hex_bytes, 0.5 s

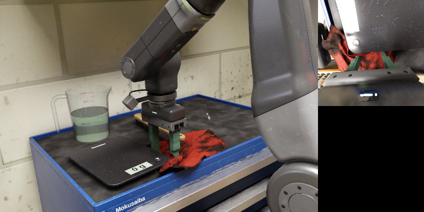R -4 329 716, 0 100 0, -64 -1 76, 62. Camera 343, -2 28 96, 100 6 0

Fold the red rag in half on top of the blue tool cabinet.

8148AF7FE7F98007FB706
